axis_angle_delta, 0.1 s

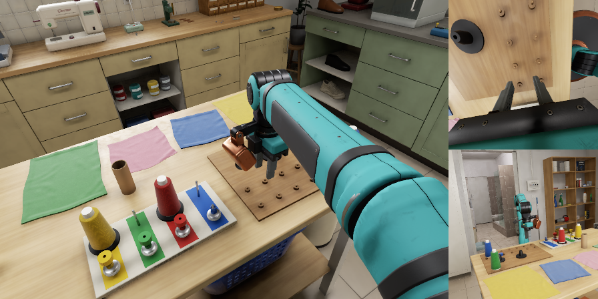R 383 -215 87, 1 1 -100, -97 25 0, 40. Camera 68 211 579, 58 -53 -63, -71 -71 -6

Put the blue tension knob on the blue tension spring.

position: -1.5 -8.3 -0.4; rotation: -0.19 0.07 0.98 5.1
